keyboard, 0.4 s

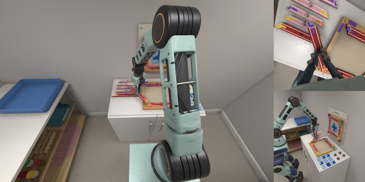R 10 629 514, 0 100 0, 75 0 66, 11. Base. Camera 1509, 0 77 63, 100 0 0

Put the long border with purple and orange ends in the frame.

> d53 f5 w17 e27 x11
